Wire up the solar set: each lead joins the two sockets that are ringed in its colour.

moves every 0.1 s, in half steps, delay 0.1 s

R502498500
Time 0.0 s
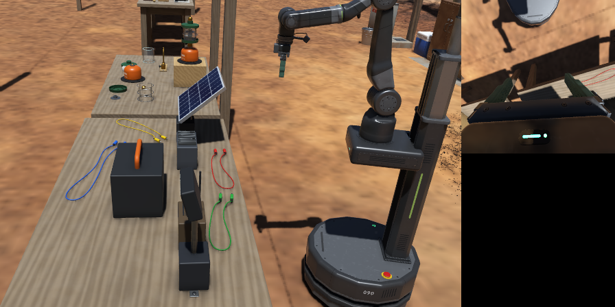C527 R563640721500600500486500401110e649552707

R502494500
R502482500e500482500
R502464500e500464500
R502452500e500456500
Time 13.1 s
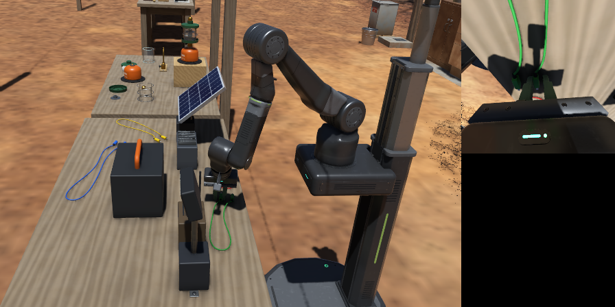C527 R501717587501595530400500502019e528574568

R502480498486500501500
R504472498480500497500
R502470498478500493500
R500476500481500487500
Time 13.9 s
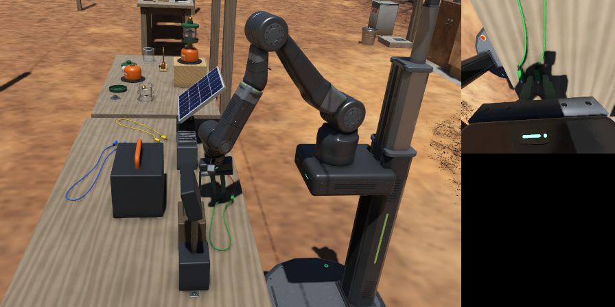C527 R501710586519598508402519502019e528568580

R500492502489502474500
R500492504491502478500
R498492504493502482500
R500494504495502486500
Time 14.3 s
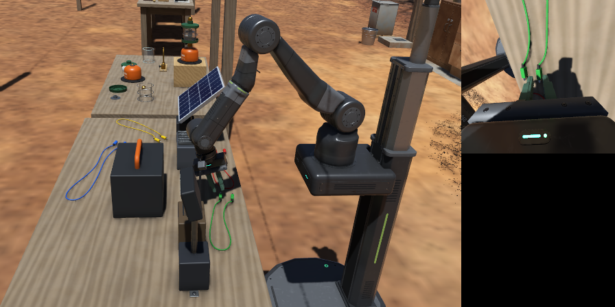C527 R500708587535594501406535502019e524571584

R502498502496500490500
hold
hold
R500498500
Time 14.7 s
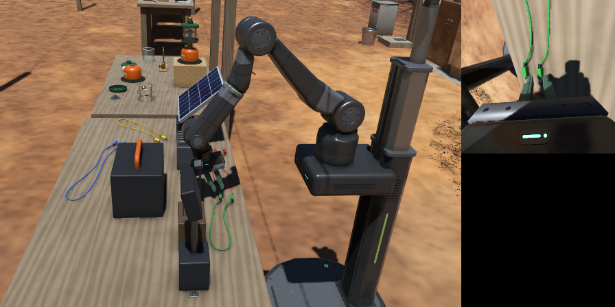C527 R500708587539592499408539501019e522573585

hold
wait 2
R502506502
R504514502
R504520502500498500500
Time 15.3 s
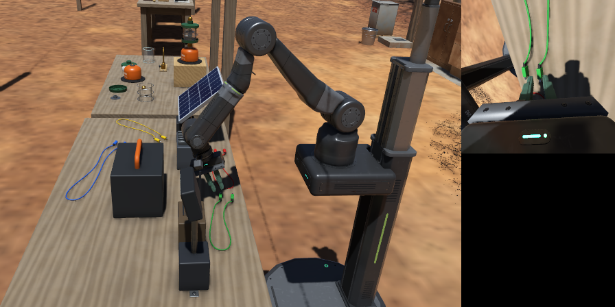C527 R500709587539592499408539501019e521574585

R504524502
R502522502
R500518502
R502512502
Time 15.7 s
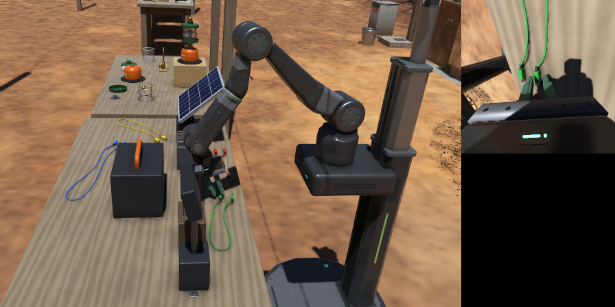C527 R501714587539592500408539501019e519577584

R502508502
hold
hold
R506504500
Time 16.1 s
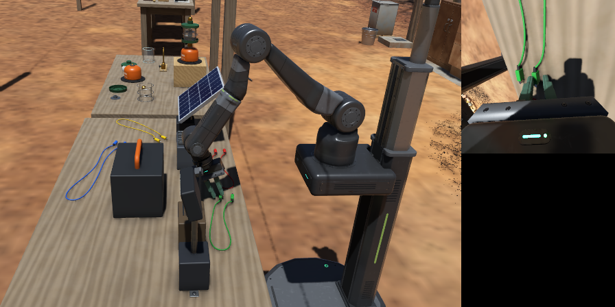C527 R501715587539592499408539501019e518578584

R510504500
hold
R506504502
hold
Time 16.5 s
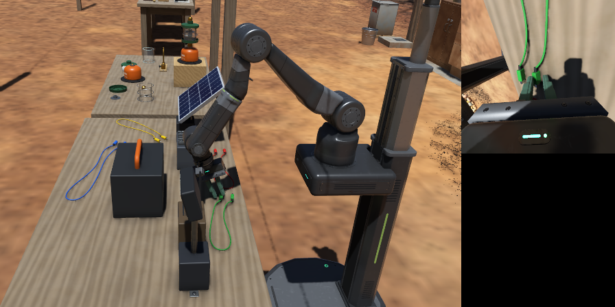C527 R502715587539592500408539500019e519577584

hold
hold
R506504500
R510504500
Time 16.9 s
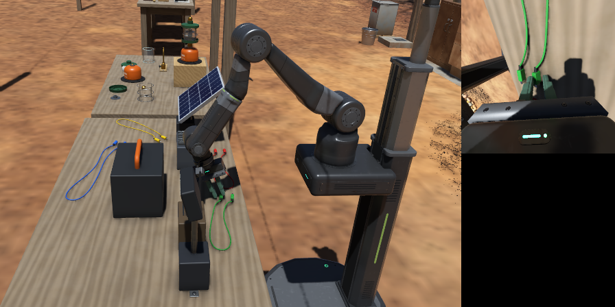C527 R502715587540592499408540500019e519577584

R512506500
R510506502
R506504500
hold
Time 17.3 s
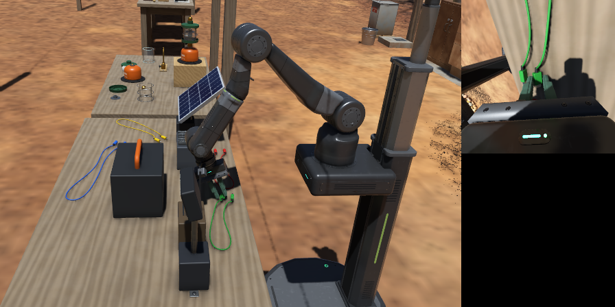C527 R504716587540592500408540500019e519577583

hold
hold
hold
R502504500
R504504502500500502500
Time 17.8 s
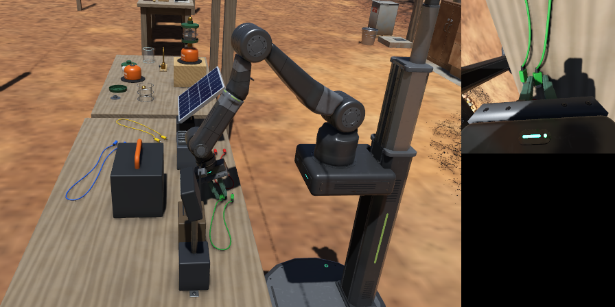C527 R504716587539592500408539501019e519578583

hold
R504498500500500504500
R506500500501500514500
R508502500501500524500
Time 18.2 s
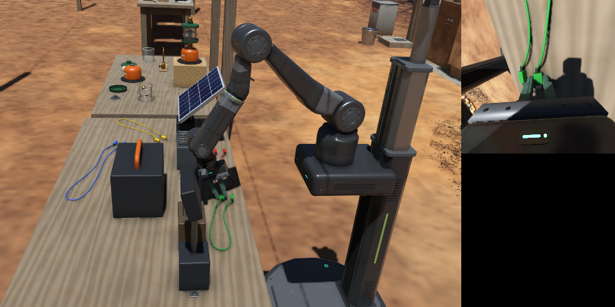C527 R504716587537593500407537501019e520576583

R508504502501500530500
R508504502501500532500
R508504502499500532500
R506504500501498532500
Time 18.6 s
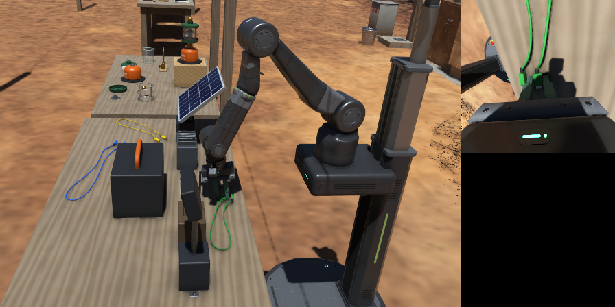C527 R505718587515599500401515501019e525571580

R504502502513498522500
R502498500522500509500
R500496500526500503500
R502496502528500503500
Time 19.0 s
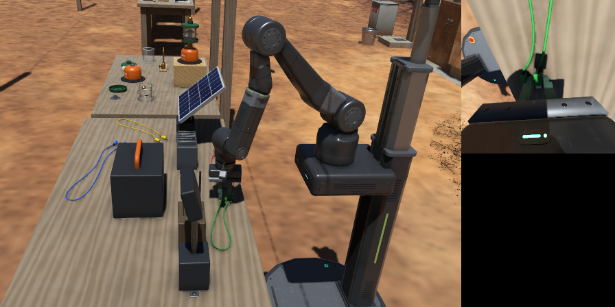C527 R506718587503599511400503501019e528571574

R502496502528500503500
R502496500526500503500
R500496500516500503500
hold
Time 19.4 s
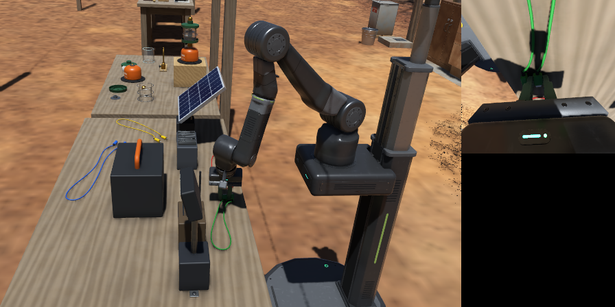C527 R506717587501595530400501501019e530573567

hold
hold
R502500502500500500497
hold
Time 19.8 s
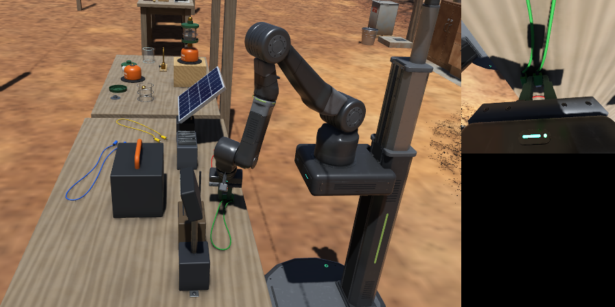C527 R506717587500595531400500501019e530573567

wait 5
R502500502
hold
R500502502
hold
